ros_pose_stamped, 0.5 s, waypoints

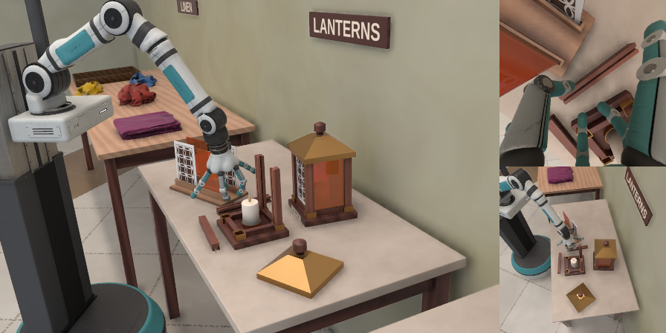R 646 0 76, 10 13 -99, 61 -79 -4, 52, tips 0 -34 147, 112 -37 129, 20 28 147, -20 28 147, -113 -37 129. Base. Camera 1069 -1438 730, -22 91 -36, 98 21 -7
pose: {position: {x: 0.6456, y: -0.0005, z: 0.0762}, orientation: {x: -0.943, y: -0.322, z: -0.066, w: 0.046}}
gripper: {position: 0.0521}
thumb: {thumb_x: 0.0000, thumb_y: -0.0339, thumb_z: 0.1466}
index: {index_x: 0.1125, index_y: -0.0367, index_z: 0.1291}
middle: {middle_x: 0.0199, middle_y: 0.0276, middle_z: 0.1466}
ring: {ring_x: -0.0205, ring_y: 0.0275, ring_z: 0.1468}
little: {little_x: -0.1130, little_y: -0.0367, little_z: 0.1291}
base: {forward: 0.0000, left: 0.0000, turn_left: 0.000}

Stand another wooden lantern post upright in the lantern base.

pose: {position: {x: 0.6430, y: 0.0035, z: 0.0423}, orientation: {x: -0.942, y: -0.321, z: -0.055, w: 0.081}}
gripper: {position: 0.0520}
thumb: {thumb_x: 0.0000, thumb_y: -0.0329, thumb_z: 0.1466}
index: {index_x: 0.1125, index_y: -0.0368, index_z: 0.1290}
middle: {middle_x: 0.0194, middle_y: 0.0267, middle_z: 0.1466}
ring: {ring_x: -0.0194, ring_y: 0.0265, ring_z: 0.1468}
little: {little_x: -0.1130, little_y: -0.0368, little_z: 0.1293}
base: {forward: 0.0001, left: -0.0002, turn_left: 0.000}
